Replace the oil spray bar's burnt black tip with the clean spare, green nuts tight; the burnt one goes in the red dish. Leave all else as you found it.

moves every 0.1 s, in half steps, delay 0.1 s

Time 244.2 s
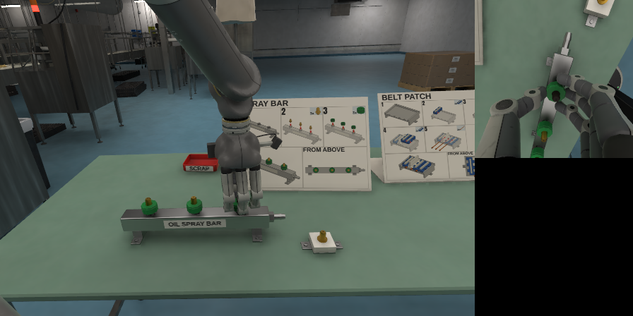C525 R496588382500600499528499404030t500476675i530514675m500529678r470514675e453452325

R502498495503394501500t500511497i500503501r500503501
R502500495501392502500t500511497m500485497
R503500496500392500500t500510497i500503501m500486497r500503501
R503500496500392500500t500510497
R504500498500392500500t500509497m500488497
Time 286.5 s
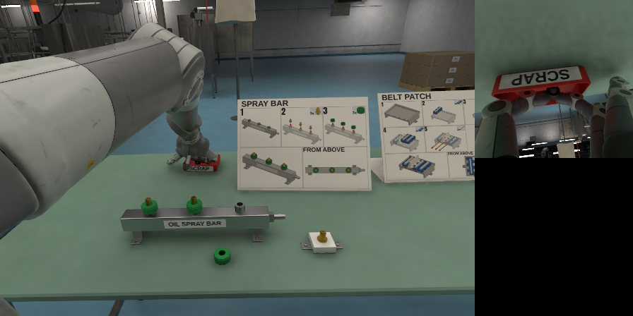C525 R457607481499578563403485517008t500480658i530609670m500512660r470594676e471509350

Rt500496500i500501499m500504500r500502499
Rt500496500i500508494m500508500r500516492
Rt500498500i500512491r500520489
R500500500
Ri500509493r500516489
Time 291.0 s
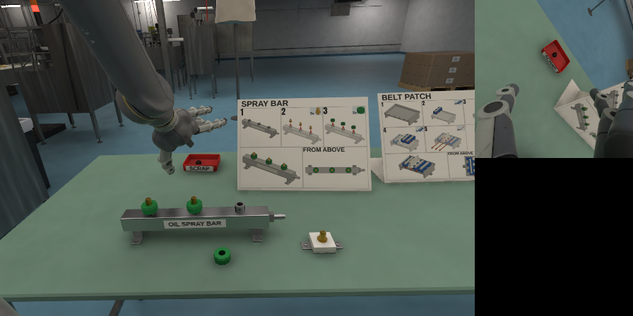C525 R460571425509568573567442546148t500415678i530624657m500586679r470622659e445444317

Rm500502500
R510500493499504503500t500506499m500491500r500502498
R528500480501512506500t500511500m500487500
R548500467503520510500t500511500m500489500
R563500457503526514500t500510499m500490499r500503497
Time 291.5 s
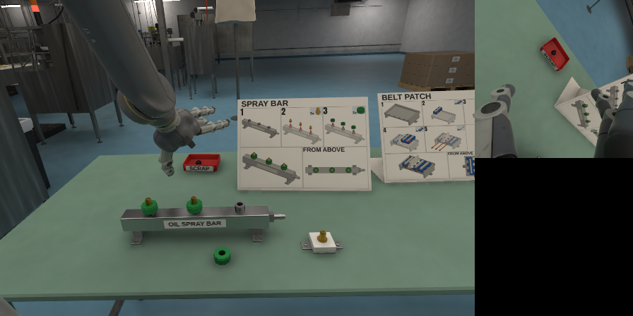C525 R463571423510568572570443543144t500415677i530624657m500582679r470622660e445444316

R571498451502530517500t500508500m500489500
R576500448504530516500t500507500m500489500
R576500448504530516500t500506500m500488500
R575500449504532516500t500506499m500488500e526488484
R576500448506532515500t500507499m500489500e523490483
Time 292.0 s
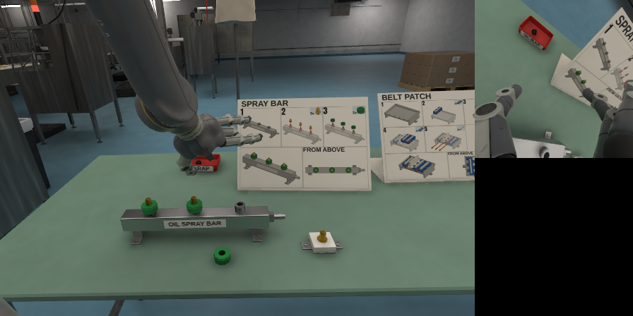C525 R483571410520568571587454520116t500427677i530624657m500566678r470621660e454440311

R576500448506532515500t500508499m500488500e529492482
R576502448507532517500t500509500m500488500e534492482
R576500448507530517500t500509500m500488500e534492482
R575500446506530515500t500510500m500488500e532492483
R576500448508532514500t500510500m500488500e532494483
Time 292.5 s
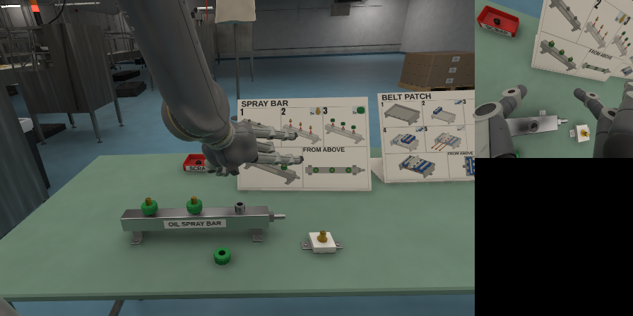C525 R504571395530568567594469489087t500437676i530624657m500548678r470621660e463437306

R576500448508532514500t500510500m500488500
R576500448509532513500t500509500m500488500
R576502448510532515500t500511500m500488500
R575506449510532515500t500512500m500495500
R574516451509532513500t500512500m500494500
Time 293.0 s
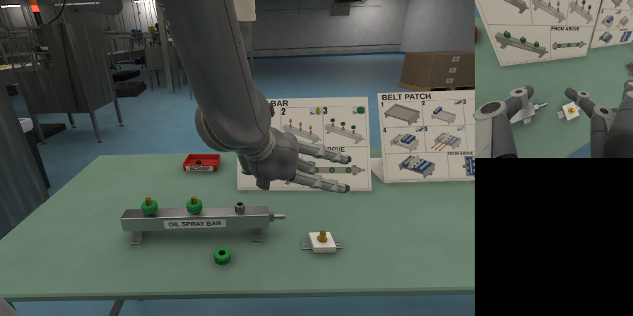C525 R526571380540567562590485458056t500451676i530624657m500530678r470621660e473436300

R569534454509532513500t500512500
R555556464509524509500t500512500m500497500
R538576473505514504500t500512500
R523582483t500503499i500499501m500494498r500503497e548558551
R508578494t500509497i500494505m500482494r500500499e539558552
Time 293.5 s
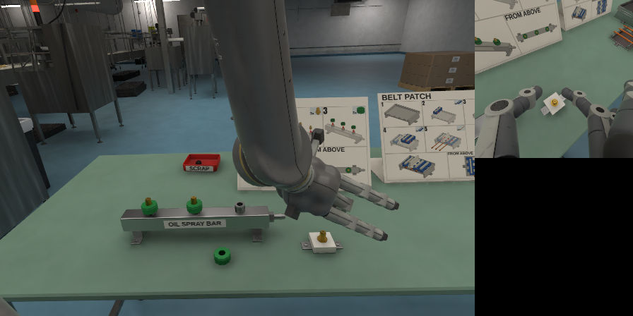C525 R543583368548567557578498437034t500468676i530624657m500525678r470621660e486444305

R501568497t500502500i500501500m500498500r500504496e533554544
R499556498t500509498i500497502m500493498r500502498e525546534
R500542500t500501501i500503497m500511503r500503497e519536526
R500530500t500500501r500503497e512526518
R499518498r500503497e508516511
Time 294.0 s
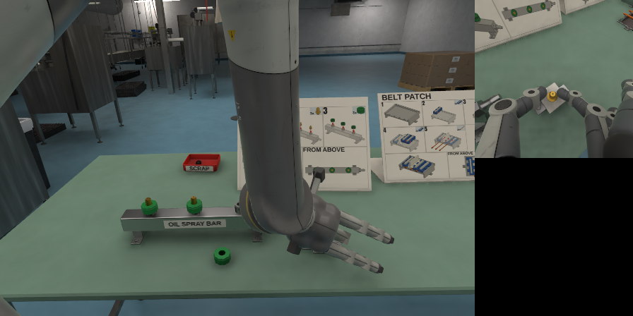C525 R544601368548567556577498437017t500475674i530621659m500516676r470618663e495458316

Ri500502499e504506503
R500504500r500505496
hold
hold
R498502501t500504500m500495500r500506494
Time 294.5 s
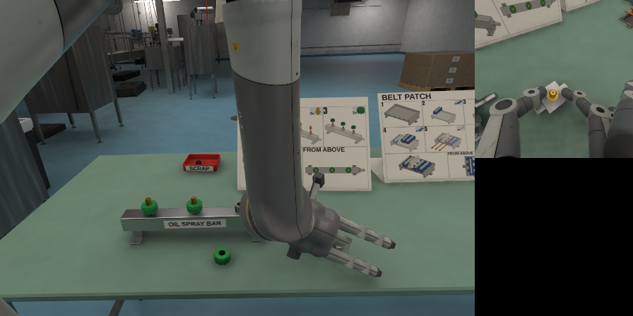C525 R544603367548567557577498437027t500474675i530625656m500524678r470619662e496459317

R498500501500500500500
hold
Rt500504500m500495500r500504496
Rt500504500m500495500
hold
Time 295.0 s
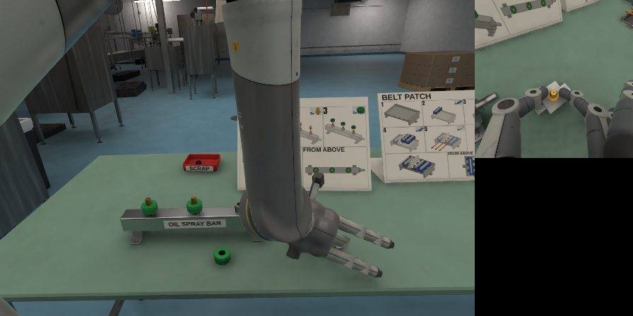C525 R544603368548567557577498437018t500478675i530625657m500519678r470620661e496459317

Rt500504500m500495500
Rt500504500m500495500
Rt500499500m500499499
Rt500502499i500498501m500495498r500504497
Rt500505498i500495505m500491496r500500499
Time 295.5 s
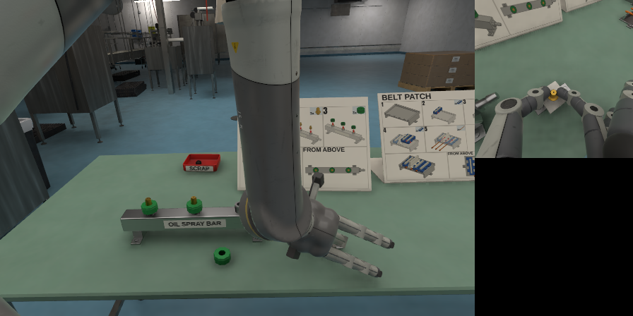C525 R544603368548567557577498437011t500481676i530625657m500515679r470620661e496459317

R498498501t500507497i500493506m500489495r500495504
R500486500i500492506m500490496r500492506
R500468500t500505499i500492506m500493498r500492506
R499446498t500502500i500492506m500496499r500492506
R499430498i500492505r500493504
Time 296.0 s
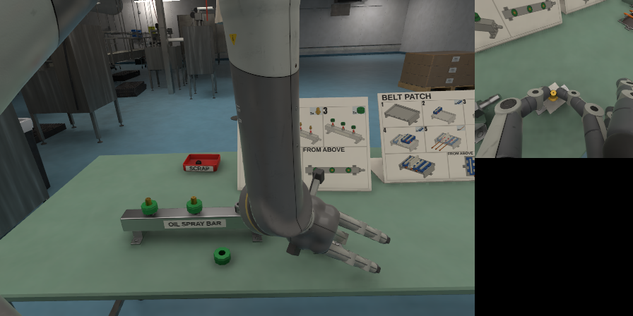C525 R544599368548567557577498437009t500482675i530615665m500514678r470614666e495456315

R498416501500496500500t500503499r500496503
R492408502500490500500i500497502r500499500
R470416507500486500500i500498501r500498501e453440437
R444434514498482501500t500504499i500497502m500494498r500499500e451452451
R422462524498480501500t500505498i500495503m500493497r500495503e459470470
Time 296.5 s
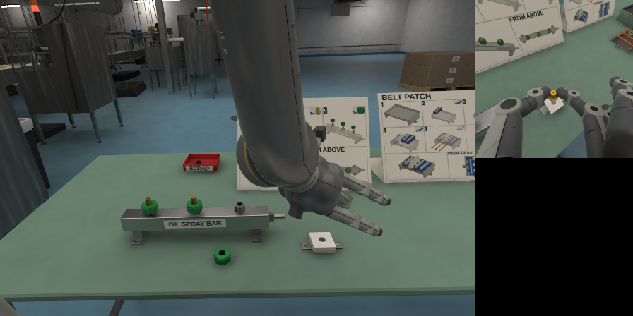C525 R540577368544567560581498442010t500481676i530608670m500514678r470607670e484439299

R409486526501482502500t500506498i500494503m500491497r500493504
R405498526501482502500t500505498i500494503m500493497r500492504
R405500526500480500500t500504499i500495502m500494498
R410500523500482500500t500503499i500500499m500496498r500500499
R417502522500484500500i500504498r500505498
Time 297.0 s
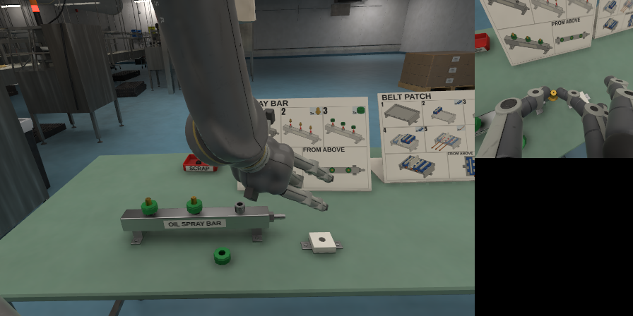C525 R515572375533567566590498457009t500482675i530600674m500514678r470599674e474434296

R428512518500488500500i500506497r500507497
R440522516501492502500i500506498r500505497
R463532511
R484538504i500502499r500502499
R496534500
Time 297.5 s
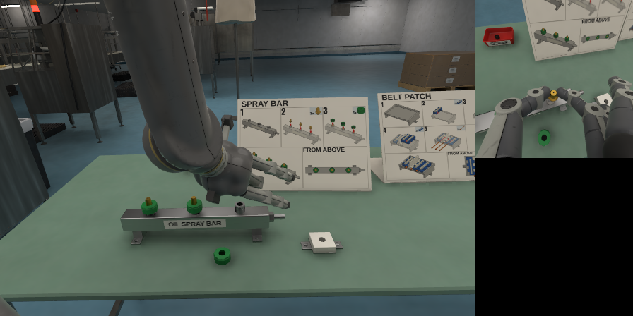C525 R497576380526567569594499466010t500482676i530606671m500515678r470605671e470436301

R500524500i500502499r500502499
R500512500i500501499
hold
Ri500501499
Ri500500499
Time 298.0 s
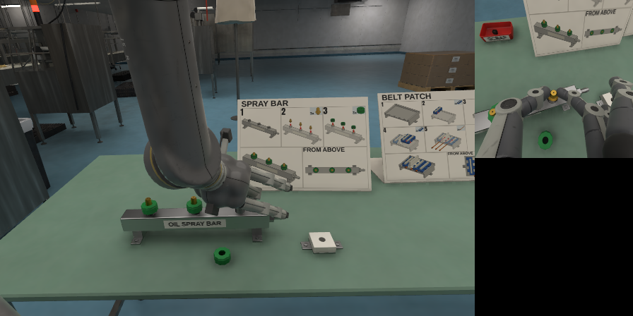C525 R497582380526567569594499466010t500482676i530607670m500515678r470607670e473440307

hold
R500504500
R499508503
R499512503e495510516
R500512500e495510516
R499510498e502508512
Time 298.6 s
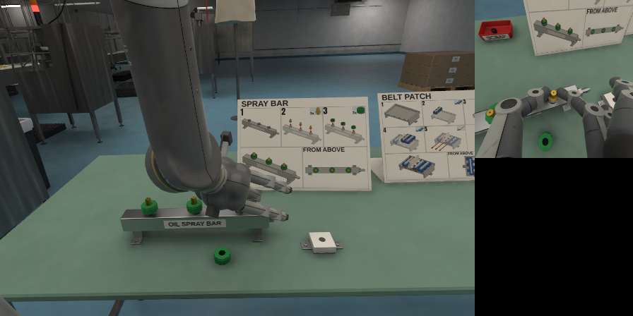C525 R497584381526567569594499466010t500482676i530607669m500515678r470607670e473441309

R502510499e506508511
R502510499e504508507
R500508500e501506506
Ri500499501m500495499r500499501e500504504
Rt500504498i500497502m500494498r500496502
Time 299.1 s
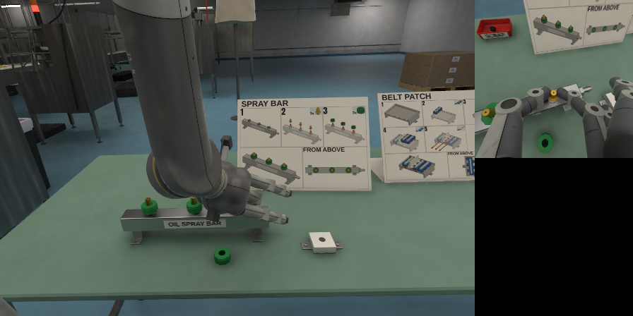C525 R497586381526567569594499466009t500482675i530607669m500514677r470607670e473443311

Rt500505498i500496503m500492498r500493504
Rt500506498i500494504m500491497r500493504
R500500500i500493504m500490497r500493504
Ri500492504r500494503
Rt500507498
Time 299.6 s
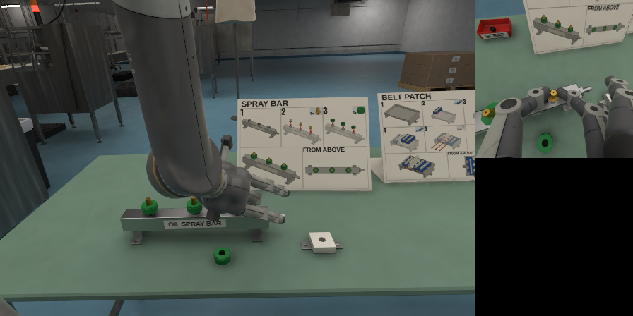C525 R497586381526567569594499466009t500482675i530600674m500514678r470599675e473443311

Rr500497501
R500500500
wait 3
Ri500499501
Rt500503499i500499500m500496499
Rt500499500i500500499m500501500
Rt500498500i500501500m500502500
Rt500497500i500501500m500503500
Rt500496500m500504500
Rt500492500i500509495m500509500r500510495
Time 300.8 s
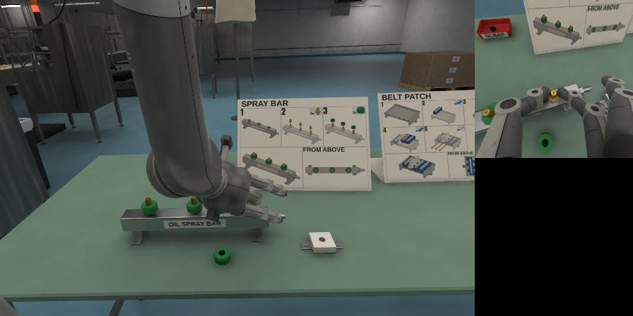C525 R497586381526567569594499466013t500480676i530596676m500516678r470595676e473443311

Rt500494500i500517490r500519489
Ri500519488m500505500r500520488
Ri500518488r500518488
Rr500511492
R500492500i500509493r500508493
